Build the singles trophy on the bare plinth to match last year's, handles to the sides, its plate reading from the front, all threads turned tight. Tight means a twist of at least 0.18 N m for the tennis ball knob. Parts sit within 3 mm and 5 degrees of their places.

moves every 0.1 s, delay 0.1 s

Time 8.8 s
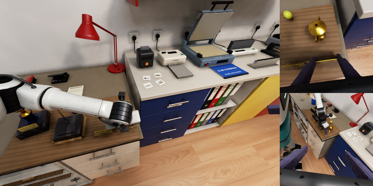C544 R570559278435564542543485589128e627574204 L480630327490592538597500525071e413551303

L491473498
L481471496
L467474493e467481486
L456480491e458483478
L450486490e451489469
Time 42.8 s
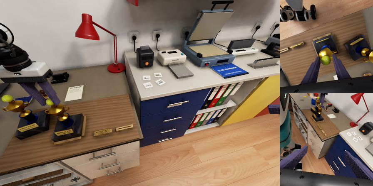C544 R570559278435564542543485589128e627574205 L408590329500600500403500474042e370535265

L500500500500445500500
L500500500500445500500e499498498
L500500500500445500500
L500500500501445500500
L500500500501445500500
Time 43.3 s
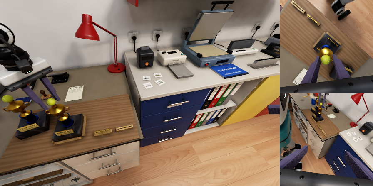C544 R570559278435564542543485589128e627574204 L408591329500600500474500404042e370535265

L500500500500445500500e500496499
L500500500500445500500
L500499500500445500500
L500500499500445499500
L501500500500445500500
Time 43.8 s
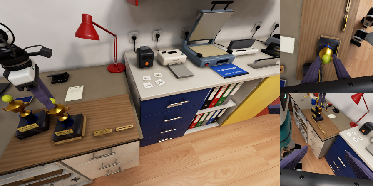C544 R570559278435564542543485589128e627574205 L408591328500600500570500429042e370534265

L501500500500445500500
L500500500500445500500
L499500500500445500500
L500500500500445500500e500496499
L500500500500445500500
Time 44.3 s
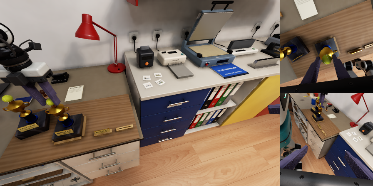C544 R570559278435564542543485589128e627574205 L408591328500600500597500525042e370534265

L500500500500445500500
L500500500500445500500
L500500500500445501500
L500500500500445501500
L500500500500458500500
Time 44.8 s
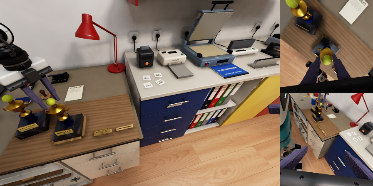C544 R570559278435564542543485589128e627574205 L408590328500600500527500596042e370534265

L500500500500480500500
hold
L500500500500500500500
L500500500500500500460
L500500500500500500460
L500500500500500500460
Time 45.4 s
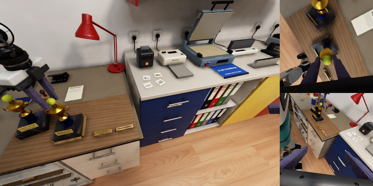C544 R570559278435564542543485589128e627574205 L408590328500600500509500600034e370534265

L500500500500501500466
hold
L500500499500500500500
L500500499500512500500
L500500499500535500500e500496499
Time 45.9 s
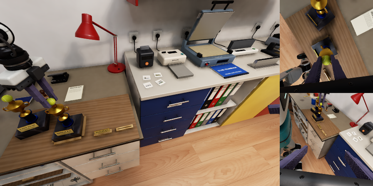C544 R570559278435564542543485589128e627574204 L408590329500600500516500599030e370534265

L500500499500550500500
L500500498500555500500
L500500498500556500500
L500500498499556500500
L500500498499556500500
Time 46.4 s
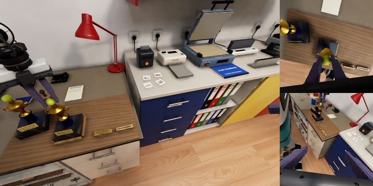C544 R570559278435564542543485589128e627574204 L408590329500600500592500540030e370534265

L499500498499556500500
L499500498499556500500e499498498
L499500498500556500500
L499500498500556500500
L499500498499555500500
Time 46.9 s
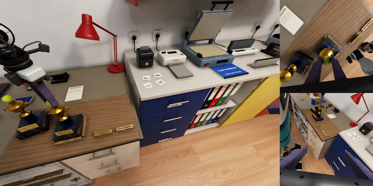C544 R570559278435564542543485589128e627574204 L409591329501600501580500440030e370534265

L498500498499555501500
L498500498500556501500
L498500498500556501500e500497499
L498500498500556501500
L498500499500555501500
